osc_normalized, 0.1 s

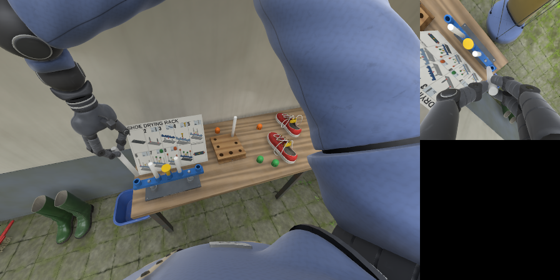R 504 265 366, -3 2 -100, -78 63 3, 3, tips 0 -13 174, 15 11 176, -15 14 177. Base. Head -10 47. Camera 134 -14 762, 66 -11 -74, -17 -99 0

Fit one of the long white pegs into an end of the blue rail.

[-0.014, 0.018, -0.043, 0.000, 0.000, 0.000, 1.00, 0.000, 0.000, 0.000, 0.000, 0.000, 0.000, 0.000, 0.000, 0.000, 0.000, 0.000, 0.000, 0.000, 0.000]
